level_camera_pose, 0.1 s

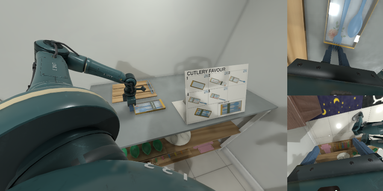R 521 319 -244, -5 98 17, -96 -1 -27, 107. L -84 468 430, -6 100 -1, 24 1 -97, 21. Base. Head 45 40. Camera 484, 0 64 77, 100 0 0
R630580189495598517404499473107 L479617357494600499524501403021 B500500500 E500500

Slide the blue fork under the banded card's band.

L481617358495600499524500403019
